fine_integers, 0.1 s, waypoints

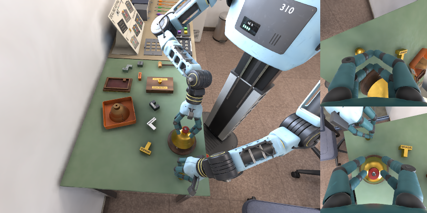R 429 44 148, 40 32 -86, 62 -78 0, 35, tips 19 -26 131, 19 25 131, -19 24 131, -19 -24 131. L 528 142 69, 29 -37 -88, 41 -79 46, 0, tips 19 7 130, 19 -6 130, -19 -7 131, -19 6 131. Base. Camera 690 212 749, -34 -45 -83, -81 59 1
42904,4370,14785,-27133,-9407,-7381,3478,1864,-2568,13123,1857,2530,13133,-1857,2368,13065,-1857,-2394,13051,52825,14236,6873,25987,6629,2646,0,1888,692,13027,1857,-624,13026,-1857,-730,13053,-1857,580,13057,0,0,0

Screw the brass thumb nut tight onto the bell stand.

42899,4345,15312,-27176,-9348,-7298,3473,1864,-2525,13119,1857,2491,13126,-1857,2499,13094,-1857,-2545,13081,52817,14231,6873,25988,6621,2647,25,1887,596,12909,1857,-312,12907,-1857,-520,12943,-1857,241,12839,51,10,13
